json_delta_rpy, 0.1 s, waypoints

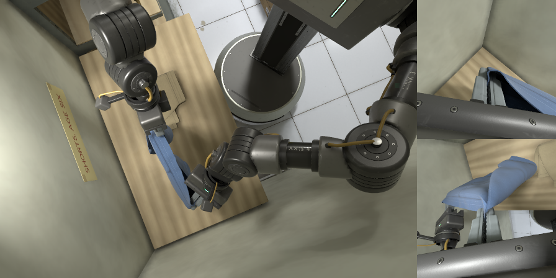R 599 -127 490, 30 31 -90, -52 -74 -43, 3. L 719 42 373, 71 -7 -70, -9 -100 1, 3. Base. Camera 597 12 1226, -6 -4 -100, -54 84 0

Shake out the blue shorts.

{"right": {"position": {"x": -6.9, "y": 1.5, "z": -15.0}, "rotation": {"roll": 0.3, "pitch": 1.0, "yaw": 0.4}, "grip": 0.04}, "left": {"position": {"x": 3.0, "y": 13.8, "z": 15.0}, "rotation": {"roll": 6.7, "pitch": 1.9, "yaw": -5.3}, "grip": 0.05}}
